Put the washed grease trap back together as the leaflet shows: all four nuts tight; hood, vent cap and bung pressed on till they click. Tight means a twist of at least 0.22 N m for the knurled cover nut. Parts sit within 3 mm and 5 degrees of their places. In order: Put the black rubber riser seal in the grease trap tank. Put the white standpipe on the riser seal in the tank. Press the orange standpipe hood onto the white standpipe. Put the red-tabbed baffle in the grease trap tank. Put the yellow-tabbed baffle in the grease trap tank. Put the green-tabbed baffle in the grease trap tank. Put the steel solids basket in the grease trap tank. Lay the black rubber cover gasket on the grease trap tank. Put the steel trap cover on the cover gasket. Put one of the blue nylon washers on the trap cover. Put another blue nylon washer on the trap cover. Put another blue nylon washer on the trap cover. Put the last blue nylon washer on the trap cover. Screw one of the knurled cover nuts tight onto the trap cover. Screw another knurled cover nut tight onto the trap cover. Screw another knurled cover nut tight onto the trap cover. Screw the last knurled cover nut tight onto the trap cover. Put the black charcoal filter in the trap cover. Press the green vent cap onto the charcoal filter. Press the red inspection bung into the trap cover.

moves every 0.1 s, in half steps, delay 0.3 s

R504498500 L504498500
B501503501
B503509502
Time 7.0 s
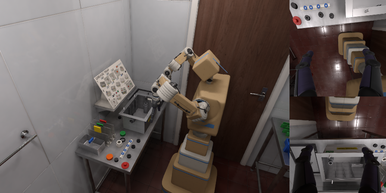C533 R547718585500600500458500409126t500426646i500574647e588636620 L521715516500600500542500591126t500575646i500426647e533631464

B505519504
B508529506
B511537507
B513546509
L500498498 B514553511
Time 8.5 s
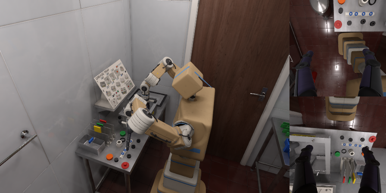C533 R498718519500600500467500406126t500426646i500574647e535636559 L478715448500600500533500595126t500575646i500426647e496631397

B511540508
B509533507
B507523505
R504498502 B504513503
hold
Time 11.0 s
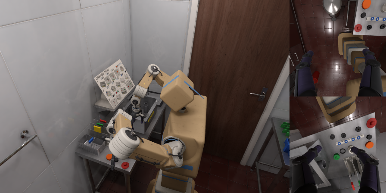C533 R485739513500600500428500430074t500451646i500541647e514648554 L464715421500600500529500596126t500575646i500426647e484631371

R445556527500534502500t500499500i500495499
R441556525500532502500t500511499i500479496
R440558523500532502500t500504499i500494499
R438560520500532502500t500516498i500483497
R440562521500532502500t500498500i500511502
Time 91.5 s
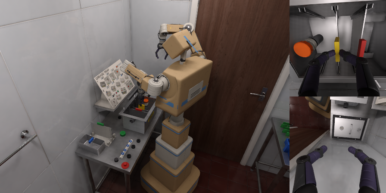C533 R540666675500600500405500532055t500464646i500535646e591594649 L492748593498600504463503407005t500510645i500488646e470640558

hold
L502480496500502500500
L502462496500504500500
L500448498502506502500
L500444498502506502500e503456492
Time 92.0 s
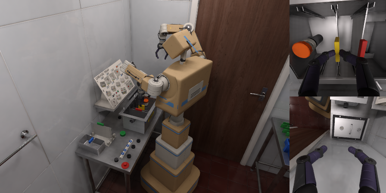C533 R540666675500600500405500532055t500464646i500535646e591594649 L493747593498600504462503407006t500510645i500488646e470640558

L500442498500506502500e503454490
L500444498500506500500e505458490
L500444498500506500500
L500444496500506500500
L500444496500508502500
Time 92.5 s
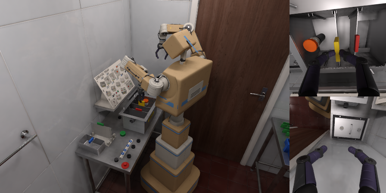C533 R540666675500600500405500532055t500464646i500535646e591594649 L493734593497600505458503409006t500510645i500488646e470629555

L500444496500508502500
L500444498500506500500
L500446498500506500500
L500444498500506502500
L500444496500506502500
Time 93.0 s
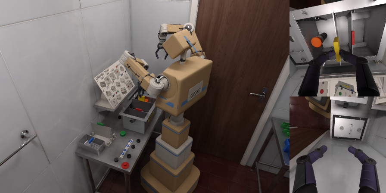C533 R540666675500600500405500532055t500464646i500535646e591594649 L493720593497600505453503412006t500510645i500488646e471619551

L502444496502508500500e510464483
L502446496502508500500e512466483
L500450498500506502500e511470485
L500460498500504502500e509480489
L500476498e505490494
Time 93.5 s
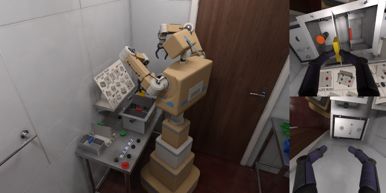C533 R540666675500600500405500532055t500464646i500535646e591594649 L493705593496600506447503415006t500510645i500488646e473609546

Le500498500
hold
hold
hold
L502496496
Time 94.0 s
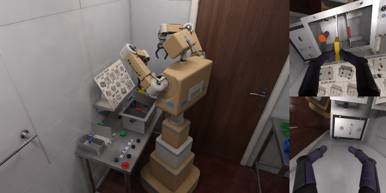C533 R540666675500600500405500532055t500464646i500535646e591594649 L492702593496600506446503416006t500510645i500488646e474606545

hold
L502496496
hold
hold
hold
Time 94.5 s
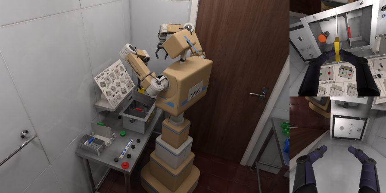C533 R540666675500600500405500532055t500464646i500535646e591594649 L493702593496600506446503416006t500510645i500488646e474606545

L502498498
L502504498498500500500
L500508498
L500508498498502500500
L500508498
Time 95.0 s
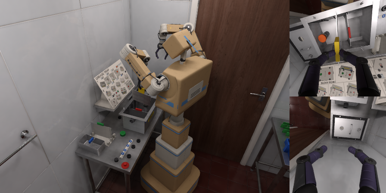C533 R540666675500600500405500532055t500464646i500535646e591594649 L493703593496600505446502416006t500510645i500488646e474607545

L500508496
L500508496500500500500
L502508496
L502508496
L502506498500498500500
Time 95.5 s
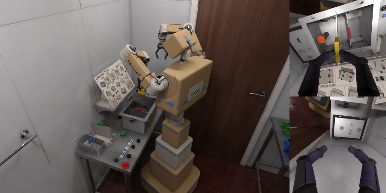C533 R540666675500600500405500532055t500464646i500535646e591594649 L493706593496600504445502416006t500510645i500488646e474609547

L500502498500488500500
L500500498500480500500
L500498496500476500500
L500498496500478500500
L500502496500486500500
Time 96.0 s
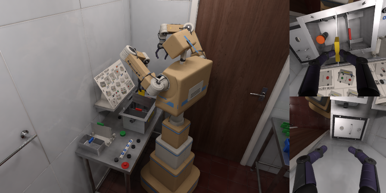C533 R540666675500600500405500532055t500464646i500535646e591594649 L493708594496600504452501412006t500510645i500488646e473611548

L500506496500492500500
L500508496
L502508496
L502508498
L500506498
